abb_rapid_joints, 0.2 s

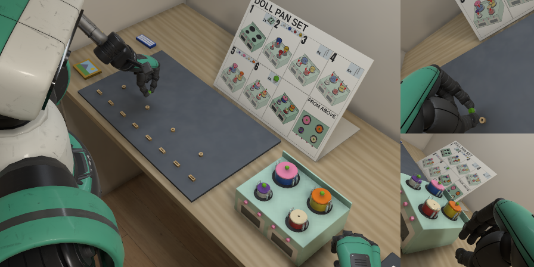R joints 23 22 -1 83 84 -74 -70, 538 -172 136, 21 46 -87, 36 79 50, 12, tips 15 33 124, 21 60 125, 4 61 125, -12 61 122, -28 63 109. L joints 8 111 -53 122 19 -33 111, 336 488 90, 0 -1 -100, -84 -54 1, 0, tips 15 -36 125, 16 -57 126, 7 -43 69, -10 -41 61, -21 -40 55. Torso joints 292. Base. Camera 99 -584 1029, 24 66 -71, 94 -34 0
T_ROB_R: MoveAbsJ [23.1,22.0,-1.5,82.6,83.7,-74.0,-70.0], vmax, fine, tool0;
T_ROB_R: g_MoveTo 12.2;
T_ROB_R: Set_thumb [14.8,33.1,124.2];
T_ROB_R: Set_index [21.0,59.9,125.4];
T_ROB_R: Set_middle [4.0,60.7,125.3];
T_ROB_R: Set_ring [-12.5,61.3,121.8];
T_ROB_R: Set_little [-27.6,62.7,109.4];
T_ROB_L: MoveAbsJ [8.1,110.6,-52.7,121.9,19.1,-33.5,110.7], vmax, fine, tool0;
T_ROB_L: g_MoveTo 0.0;
T_ROB_L: Set_thumb [15.0,-35.7,124.6];
T_ROB_L: Set_index [16.1,-57.1,126.1];
T_ROB_L: Set_middle [6.7,-43.4,68.7];
T_ROB_L: Set_ring [-9.5,-41.0,60.8];
T_ROB_L: Set_little [-21.1,-40.2,55.2];
Set_torso [291.8];
Set_base [0.0,0.0,0.0];

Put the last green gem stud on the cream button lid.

T_ROB_R: Set_thumb [14.6,32.8,123.8];
T_ROB_R: Set_index [21.0,59.8,125.0];
T_ROB_R: Set_middle [4.0,60.8,125.3];
T_ROB_R: Set_ring [-12.5,61.2,121.9];
T_ROB_R: Set_little [-27.6,63.2,109.4];
T_ROB_L: MoveAbsJ [7.3,107.0,-46.3,126.6,22.6,-40.5,104.8], vmax, fine, tool0;
T_ROB_L: Set_thumb [15.8,-41.2,123.2];
T_ROB_L: Set_index [16.9,-51.6,124.5];
T_ROB_L: Set_middle [6.6,-43.4,68.6];
T_ROB_L: Set_ring [-9.6,-41.2,60.5];
T_ROB_L: Set_little [-20.8,-40.3,55.3];
